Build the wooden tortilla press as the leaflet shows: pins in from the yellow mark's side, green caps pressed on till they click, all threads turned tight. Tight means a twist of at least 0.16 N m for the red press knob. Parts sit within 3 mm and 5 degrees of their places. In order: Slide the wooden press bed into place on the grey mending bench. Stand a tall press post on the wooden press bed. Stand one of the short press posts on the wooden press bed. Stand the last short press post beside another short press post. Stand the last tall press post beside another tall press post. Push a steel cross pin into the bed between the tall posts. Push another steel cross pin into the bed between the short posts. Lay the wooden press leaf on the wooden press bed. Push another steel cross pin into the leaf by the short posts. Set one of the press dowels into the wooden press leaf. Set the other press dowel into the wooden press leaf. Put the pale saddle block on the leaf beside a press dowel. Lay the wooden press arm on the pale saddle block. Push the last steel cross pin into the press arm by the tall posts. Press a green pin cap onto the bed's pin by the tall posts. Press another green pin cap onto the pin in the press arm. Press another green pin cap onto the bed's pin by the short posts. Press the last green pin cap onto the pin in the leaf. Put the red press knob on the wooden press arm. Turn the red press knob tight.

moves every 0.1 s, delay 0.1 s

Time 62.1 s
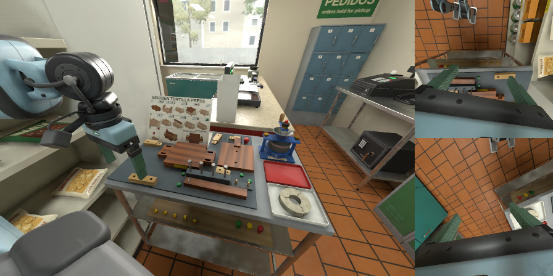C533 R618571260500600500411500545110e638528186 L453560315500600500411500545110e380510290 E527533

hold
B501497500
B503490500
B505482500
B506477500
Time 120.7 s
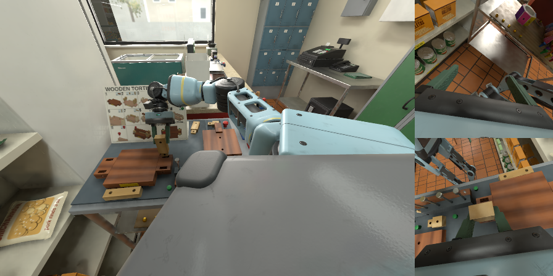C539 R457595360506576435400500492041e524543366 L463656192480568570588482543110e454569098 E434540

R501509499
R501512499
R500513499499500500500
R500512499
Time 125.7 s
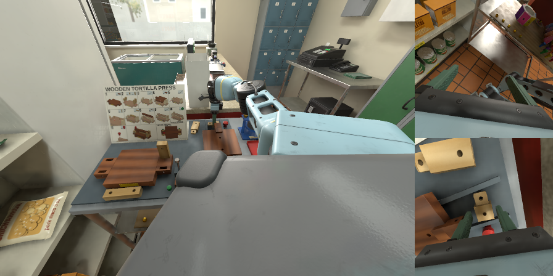C539 R516617437500600500505500600053e544547367 L463656192480568570588482543110e454569098 E434540

R500517500500499499500
R500515500
R500511500500500500500
R500506500
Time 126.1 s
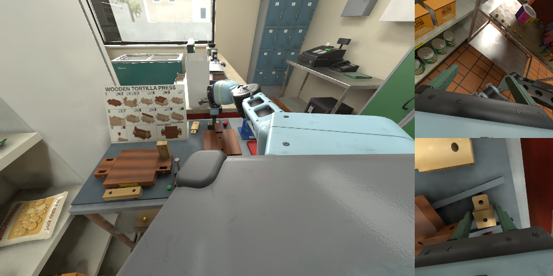C539 R516624437501600500505500600053e541550367 L463656192480568570588482543110e454569098 E434540

R500502500
hold
R500500500500500500460
R500500500500500500460
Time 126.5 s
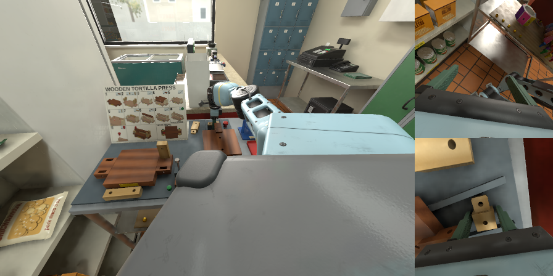C539 R516625437501600500505500600053e541550367 L463656192480568570588482543110e454569098 E434540

R500500500500500500460
R500500500500500500460
R500500500500500500490
R500500500500500500490
R500500500500500500490
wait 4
R500493500
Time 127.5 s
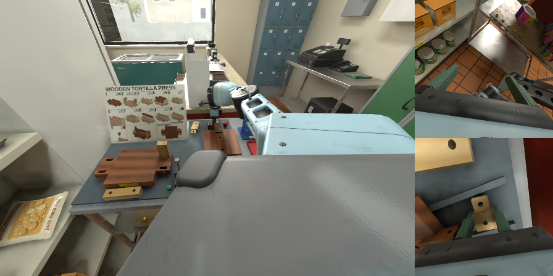C539 R516625437501600500505500600041e541550367 L463656192480568570588482543110e454569098 E434540

R499485500e503488502
R493476499500499500500e502486502
R485469497e503486501
R480469489499499500500
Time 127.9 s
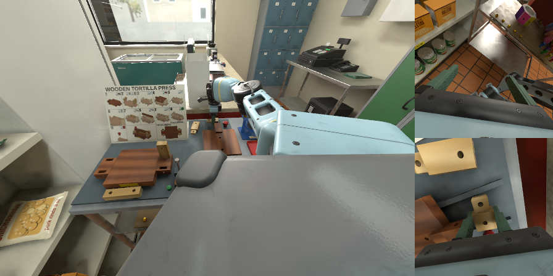C539 R512615437501600500504500600041e542545367 L463657192480568570588482543110e454569098 E434540

R478474479499498500500
R479481469500496500500
R481489462500494501500
R473493459499492502500
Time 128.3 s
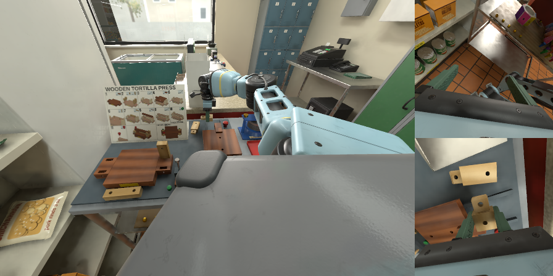C539 R503607424501600500498500600041e553541366 L463656192480568570588482543110e454569098 E434540

R461495458499490502500
R452496457499490501500
R450497459499492501500
R450497460500492501500e476493503
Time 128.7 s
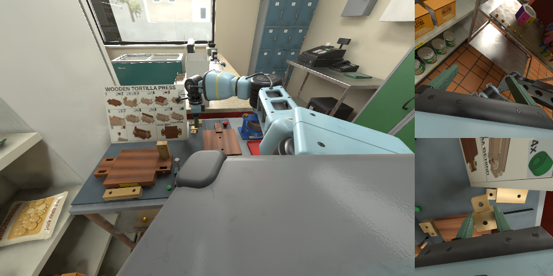C539 R484605406498600499484500599041e551540367 L463656192480568570588482543110e454569098 E434540

R449496461500489501500e471491502
R447495461499485502500
R448496461499481502500
R449497461500479502500
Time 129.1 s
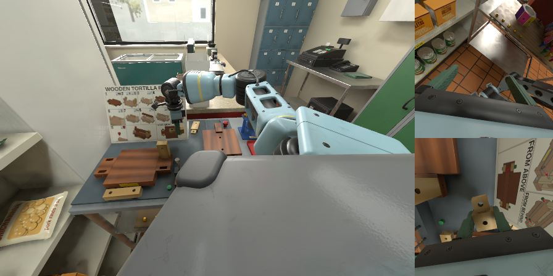C539 R461603388497600498463500593041e537537367 L464656192480568570588482543110e454569098 E434540

R450498460500480502500
R454501458500479501500e461495493
R458503455501476500500
R464507451501473499500
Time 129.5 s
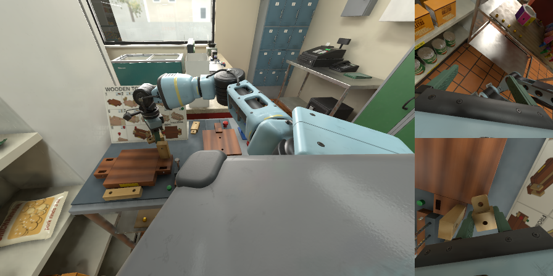C539 R440604370496600498434499575041e519536364 L463657192480568570588482543110e454569098 E434540

R471511448502473498500
R476512449502477498500
R480514455501482498500e469502487
R485513469501488499500
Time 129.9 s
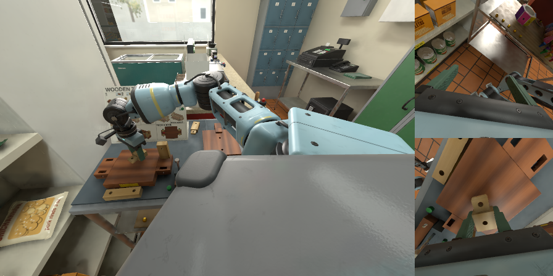C539 R429609348500600500412500548041e504537359 L463657192480568570588482543110e454569098 E434540

R492510484
R497506494500498500500
hold
hold
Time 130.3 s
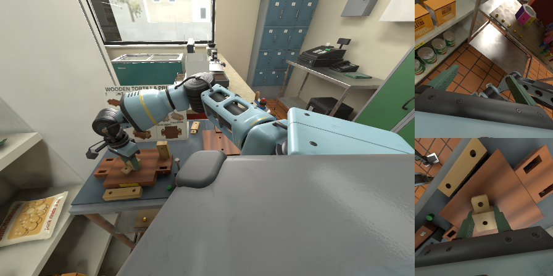C539 R427612343501600501409500542041e501538357 L463656192480568570588482543110e454569098 E434540

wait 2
R500504501
R500507501
R500508500501500499500
R500507500
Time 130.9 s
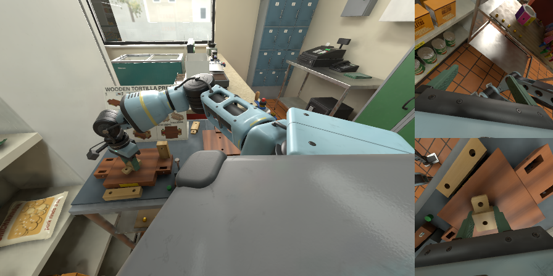C539 R427614343501600501410500543041e500539357 L463656192480568570588482543110e454569098 E434540

R500504500
hold
R501502500
hold
R501502500500500500510
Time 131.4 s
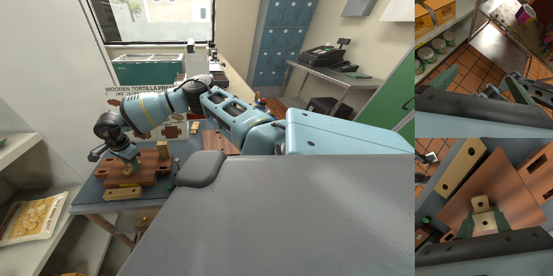C539 R427615343501600501410500543041e500540357 L463657192480568570588482543110e454569098 E434540

R501502500500500499507
hold
hold
hold
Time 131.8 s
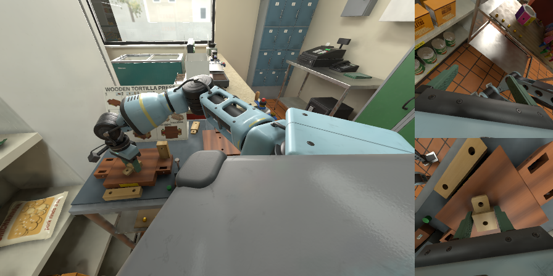C539 R427615343501600501410501543048e500540357 L463656192480568570588482543110e454569098 E434540

hold
R500498501493500504500
R501496503485500507500
R502493505477500510500
R502491505473500513510
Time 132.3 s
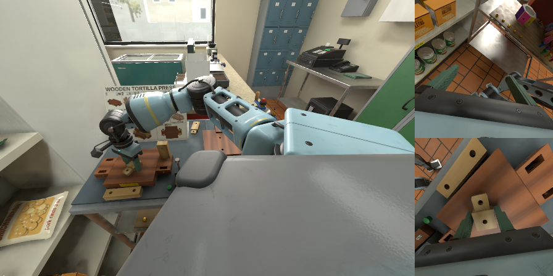C539 R427614344494599486409501542048e507543360 L463656192480568570588482543110e454569098 E434540

R502491505476501512500
R501492504481501509500
R500495502490500505500
R500499501497500502500
